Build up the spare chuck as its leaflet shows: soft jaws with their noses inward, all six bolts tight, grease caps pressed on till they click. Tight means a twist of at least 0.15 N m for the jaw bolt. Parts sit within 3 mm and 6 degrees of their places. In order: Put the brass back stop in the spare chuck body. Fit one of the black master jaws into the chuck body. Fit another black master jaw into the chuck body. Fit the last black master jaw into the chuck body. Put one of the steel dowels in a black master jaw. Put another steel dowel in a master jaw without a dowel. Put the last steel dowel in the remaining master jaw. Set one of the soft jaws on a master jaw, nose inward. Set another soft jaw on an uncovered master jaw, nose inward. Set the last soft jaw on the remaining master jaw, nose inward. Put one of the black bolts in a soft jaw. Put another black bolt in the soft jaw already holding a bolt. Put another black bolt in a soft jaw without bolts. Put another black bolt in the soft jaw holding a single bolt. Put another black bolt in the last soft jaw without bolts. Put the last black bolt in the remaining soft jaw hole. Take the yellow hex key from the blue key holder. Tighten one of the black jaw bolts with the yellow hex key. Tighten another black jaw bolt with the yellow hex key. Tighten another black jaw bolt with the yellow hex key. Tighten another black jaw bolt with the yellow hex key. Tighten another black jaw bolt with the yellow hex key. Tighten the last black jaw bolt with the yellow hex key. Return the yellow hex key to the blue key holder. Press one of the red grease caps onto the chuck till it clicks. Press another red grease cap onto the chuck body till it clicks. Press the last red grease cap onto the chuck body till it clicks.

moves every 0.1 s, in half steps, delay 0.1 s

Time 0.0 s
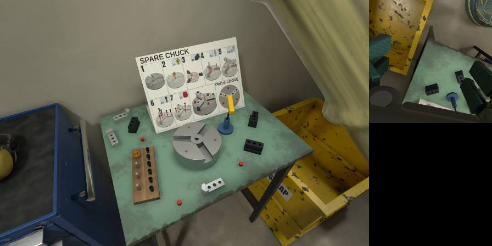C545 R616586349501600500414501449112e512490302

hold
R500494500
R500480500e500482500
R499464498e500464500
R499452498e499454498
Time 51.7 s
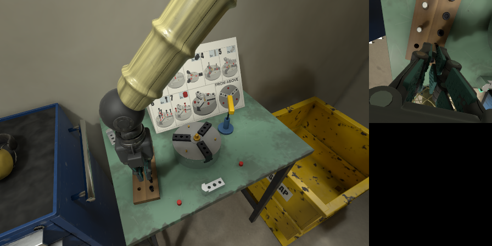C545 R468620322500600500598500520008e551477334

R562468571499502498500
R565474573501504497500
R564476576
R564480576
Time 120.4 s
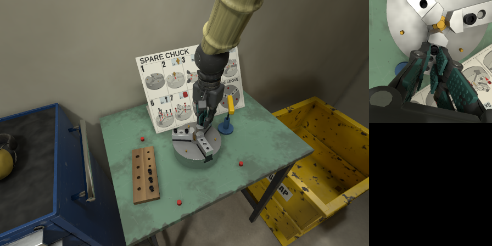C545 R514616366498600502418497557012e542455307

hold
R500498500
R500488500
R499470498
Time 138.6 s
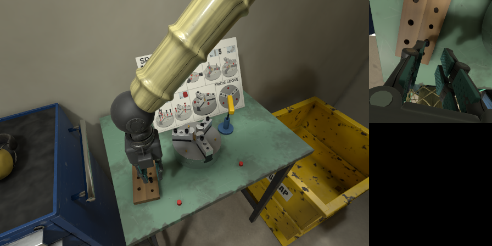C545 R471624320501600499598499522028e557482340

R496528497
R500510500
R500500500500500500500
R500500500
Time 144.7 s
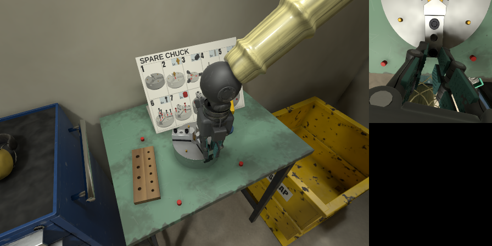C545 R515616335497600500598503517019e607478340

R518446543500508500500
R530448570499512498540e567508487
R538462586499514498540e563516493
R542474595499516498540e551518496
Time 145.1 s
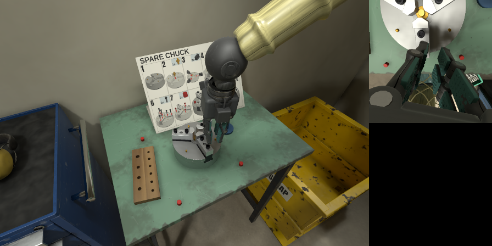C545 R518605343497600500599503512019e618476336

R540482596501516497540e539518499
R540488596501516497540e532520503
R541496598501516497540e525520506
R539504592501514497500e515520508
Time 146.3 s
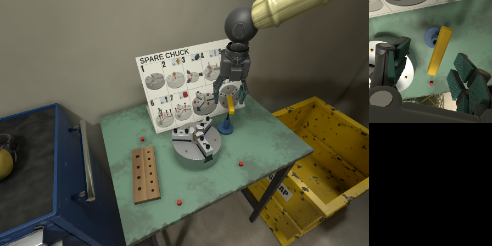C545 R535604380500600500600500492070e630485338

R521550497496498502500
R517562499
R506558499e495526518
R498540496
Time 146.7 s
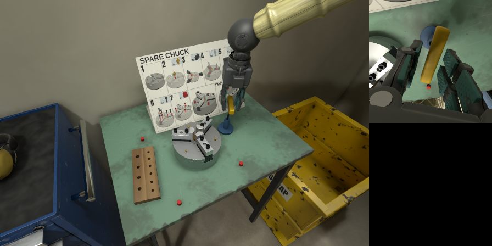C545 R538612380499600498600501492036e631489340

R496518497
R499506498
hold
hold
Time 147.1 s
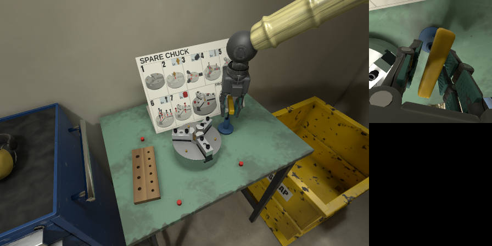C545 R537618380499600498600501492036e630492342

R500498500501500502464
hold
hold
hold
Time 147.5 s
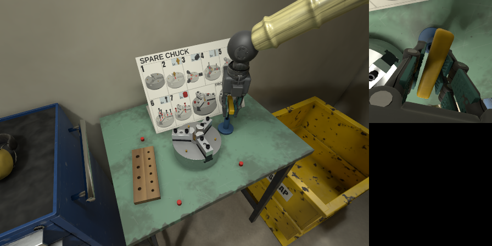C545 R538618380498600498600502492016e630492342

hold
hold
R499482498
R499462498
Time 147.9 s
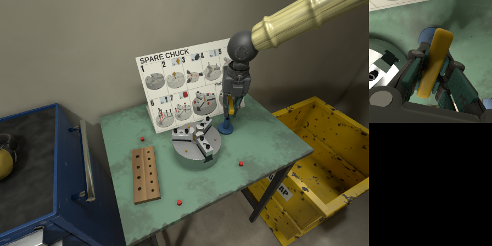C545 R538618380498600498600502492016e630492342

R499448498
R498444496
R496440495499492498500
R488438493501478497500e511486486
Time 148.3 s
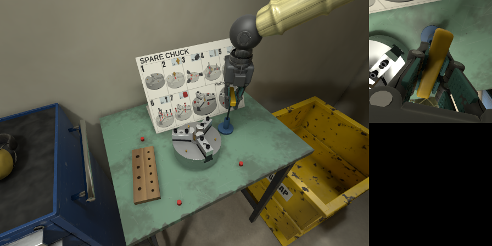C545 R537607380498600499600502493016e633488339

R467438480501454497500e498492496
R443440467501430497500e481490502
R428448459501420497500e465490510
R425458458502424499500e459492512
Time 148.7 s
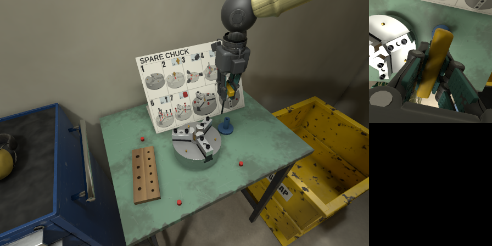C545 R529594375500600499594500533016e632485337

R443480467502446499500e464496512
R463500478500468500500
R482506491
R495502498500496500500
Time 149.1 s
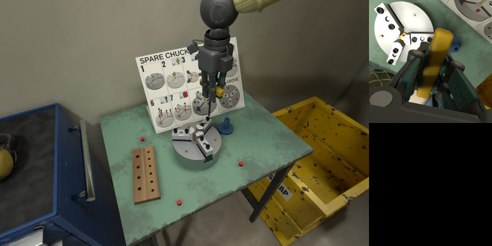C545 R518591368501600499577500564016e625484339

hold
R499498498
R499500498
R499504498
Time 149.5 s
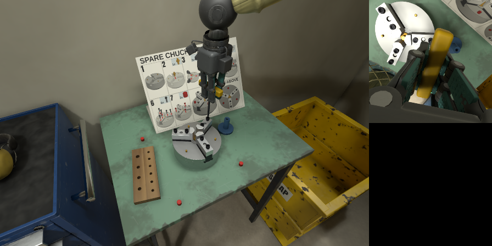C545 R518591368501600500576500565016e624484340

R499506498499500503500
R499508498
R499508498500508500500
R496506497500544500500
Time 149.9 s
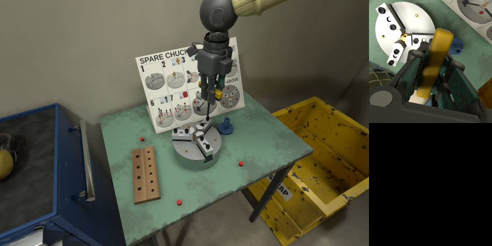C545 R518592368500600499577501564016e624485340

R494502496501584502500
R491498495501602502500e467456478
R492498497500608500500e460456477
R491498500498610501500
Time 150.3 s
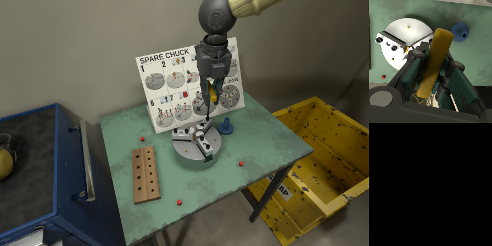C545 R517593368500600500600500507016e619478337

R493500499499614503500
R493500499501616502500
R494500501500616500500e437446463
R493500503497616499500
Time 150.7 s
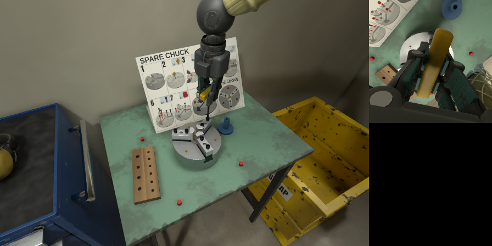C545 R515593368500600500570501429016e608467330

R495500504498616501500
R498500505500616500500
R500500504500614500500
R500500504499614498500e419462454
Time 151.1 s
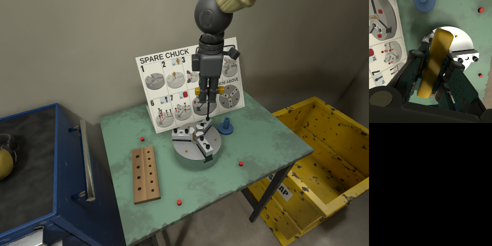C545 R515593370500600500491500400016e593456321

R502500504499616498500
R504500503499616498500
R505500502499614498500
R506502499499616498500
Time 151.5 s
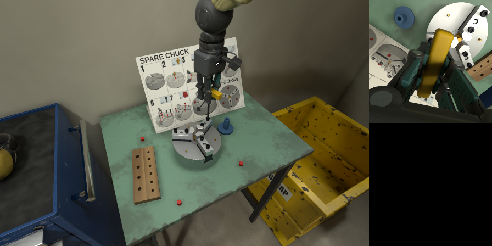C545 R515593371500600500418500443016e576449311

R506502499497616499500
R507502497497614499500e418494457
R506502495497614499500e419500459
R506502493497616499500
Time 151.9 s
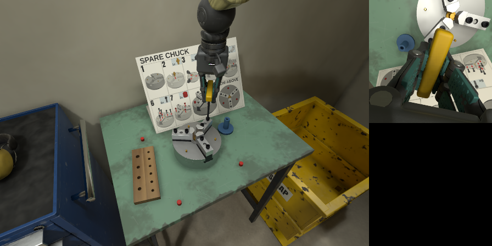C545 R517593371500600500404500526016e557446301

R505502491497616499500
R503502492497616499500
R503502492497614499500
R503502492499606498500
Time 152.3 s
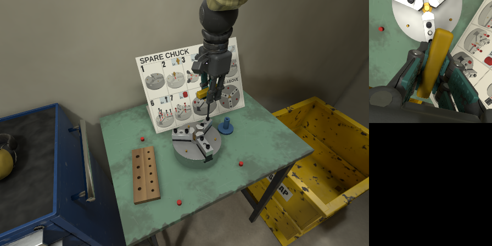C545 R518593370500600499459500591016e539447291

R500502491499596498500e436518468
R500500491499578498500e467510482
R500492496499536498500e494500492
R502486499497488499500e519490502
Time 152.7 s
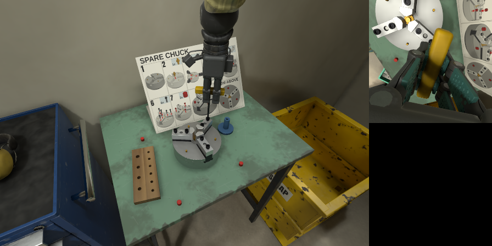C545 R518593369500600500522500598016e526450283

R501486502497436499500
R500494504500400500500
R499498507500386500500
R497500508500384500500
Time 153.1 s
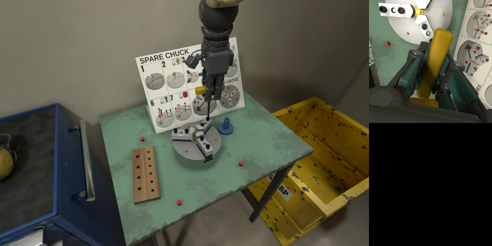C545 R518591370500600499470501595016e536447287

R494498505500384500500
R493498503500384500500e592498550
R495498503500384500500e592502550
R494498501500384500500
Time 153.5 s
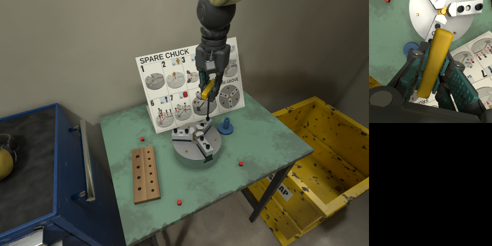C545 R517591371501600499407501537016e555445298

R493498499500386500500
R492498497502384499500e585518551
R492498497502384499500
R496500495500384500500
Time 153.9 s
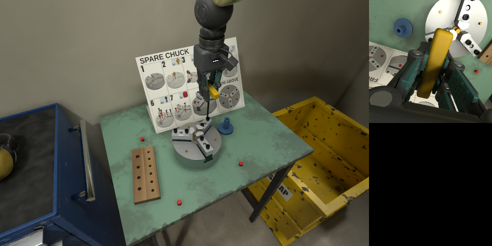C545 R515591371501600500413501452016e573447308

R495500494500386500500
R497500493500386500500e584540551
R498498492500386500500e583546550
R499500494500384500500e577550548
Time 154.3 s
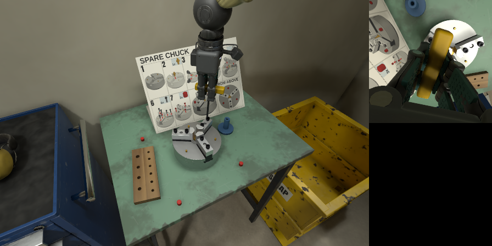C545 R515591370501600500481500402016e591454319

R501500493502384499500
R501500493502386499500
R503500492500386500500e566558542
R505500496500384500500
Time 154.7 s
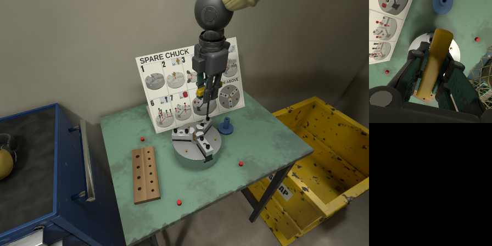C545 R515591368500600500563500422016e606465328

R508500498500386500500
R505500497502390499500e548554531
R504498498502390499500
R504498500502396499500
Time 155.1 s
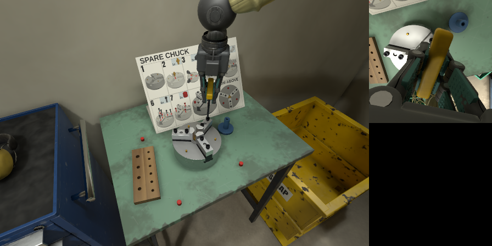C545 R516591368500600500600500496016e618477336

R504500500500430500500
R502500499500472500500
hold
hold
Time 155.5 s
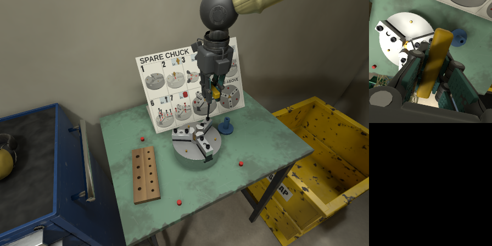C545 R517591368499600499593501537016e624483339

hold
R500502500502500499500
R500506500
R499508498
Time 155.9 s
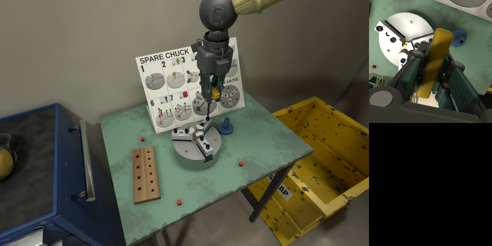C545 R517591368500600500593500537016e623483339

R499510498500506500500e498506505
R496508497500544500500e486488498
R494504496498586501500e471466485
R492500497500606500500
